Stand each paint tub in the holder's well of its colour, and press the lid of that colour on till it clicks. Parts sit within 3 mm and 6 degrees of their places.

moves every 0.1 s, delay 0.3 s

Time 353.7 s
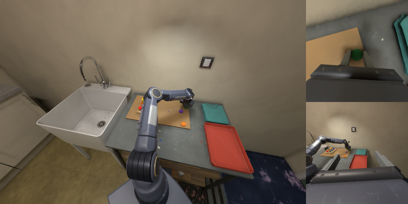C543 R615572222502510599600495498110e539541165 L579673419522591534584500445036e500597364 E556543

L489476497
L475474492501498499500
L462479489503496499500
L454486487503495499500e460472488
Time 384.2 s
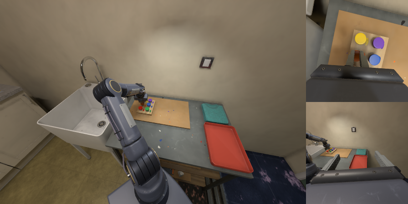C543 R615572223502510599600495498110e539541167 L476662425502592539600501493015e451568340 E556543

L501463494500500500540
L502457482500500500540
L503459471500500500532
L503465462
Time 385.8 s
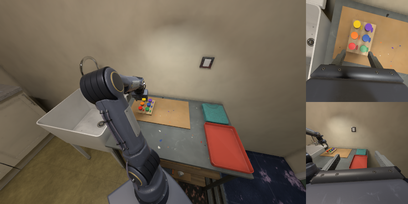C543 R615572223502510599600495498110e539541165 L479636401503593537600500493070e464543312 E556543

hold
hold
hold
hold
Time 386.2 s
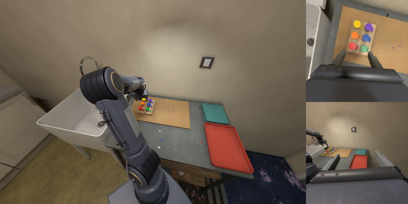C543 R615572223502510599600495498110e539541165 L478636401503593537600500493070e464543312 E556543

hold
hold
hold
hold
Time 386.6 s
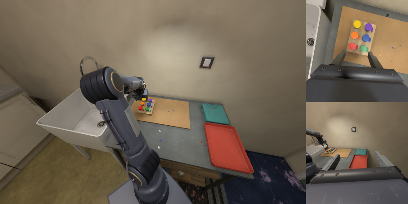C543 R615572223502510599600495498110e539541165 L478636401503593537600500493070e464543312 E556543

done
